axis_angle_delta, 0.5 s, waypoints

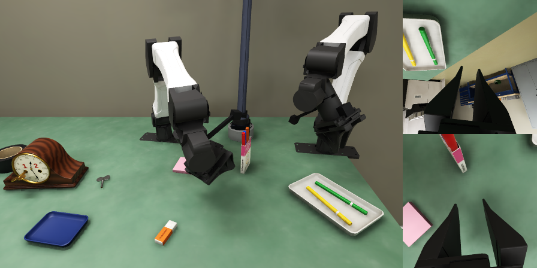R 308 -12 77, -36 30 -88, 57 82 4, 40. L 216 286 100, 26 53 -81, -66 71 25, 24. Camera 871 71 464, -86 -23 -46, -23 97 -5

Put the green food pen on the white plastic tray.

right position: 0.5 -0.6 0.9; rotation: -0.14 0.10 -0.99 2.6; gripper: 4.0
left position: 0.0 0.0 0.0; rotation: -0.47 -0.86 0.21 0.7
